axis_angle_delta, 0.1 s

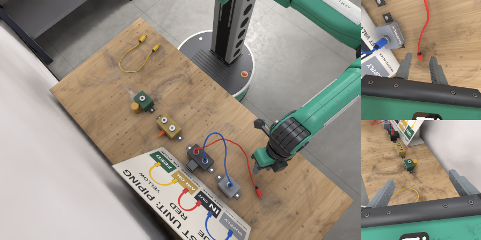R 478 -97 1181, 53 70 -48, 84 -37 39, 110. L 507 651 967, 29 10 -95, -87 44 -22, 36. Base. Camera 734 588 1797, -18 -28 -94, -72 69 -7

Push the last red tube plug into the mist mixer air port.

right position: 0.0 0.0 0.0; rotation: 0.81 -0.58 -0.04 0.1
left position: 1.3 2.2 -1.6; rotation: 0.39 -0.26 0.88 11.3
base: 0.0 0.0 0.0
